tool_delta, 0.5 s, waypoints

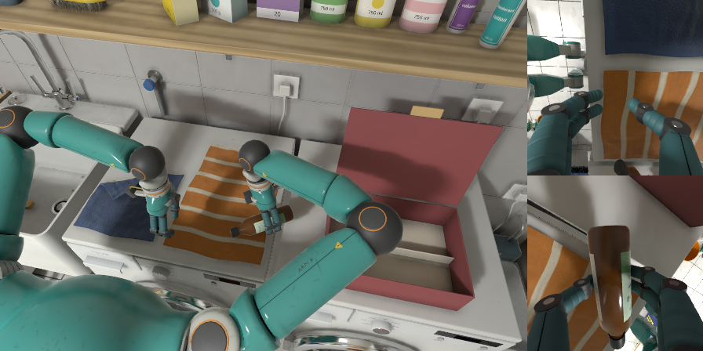R 13 763 482, 14 98 -11, 36 -15 -92, 38, tips 0 -31 145, 12 24 146, -12 24 147. L -244 742 467, -1 100 1, 23 0 97, 34, tips 0 27 145, 12 -25 146, -12 -25 146. Base. Camera 835, 0 76 65, 100 0 0

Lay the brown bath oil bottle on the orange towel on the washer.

R432402490495490559485t500528490i500477492m500477492 L500500500500500500501t500500500i500500500m500500500 B500500500
